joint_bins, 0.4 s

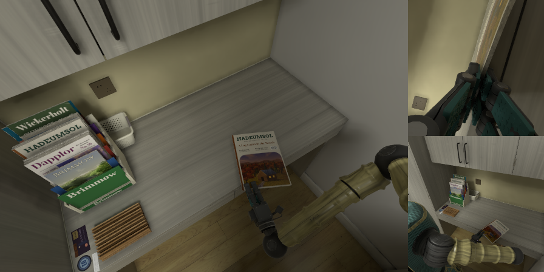R joints 51 46 64 118 131 -104 28, 577 -206 10, 98 -21 0, 0 0 -100, 4. Torso joints 724. Base. Camera 340 66 909, 52 -20 -83, -46 -89 -7

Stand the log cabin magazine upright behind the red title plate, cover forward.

128 128 128 129 129 129 128 99 128 128 128 128
